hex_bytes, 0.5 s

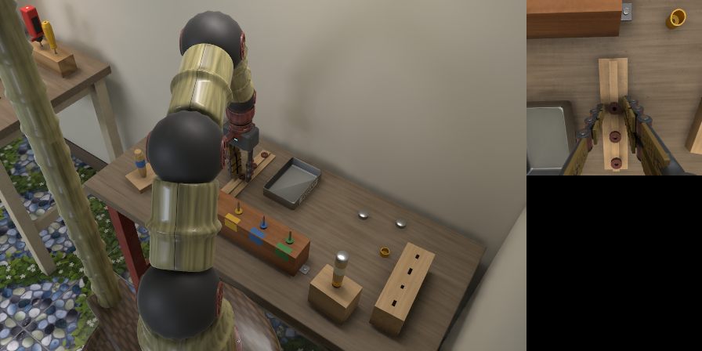R -53 1035 1017, 0 100 0, -82 0 57, 32. Camera 1871, 1 72 70, 100 -1 0

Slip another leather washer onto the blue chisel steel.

80A7F581D800800800FF4
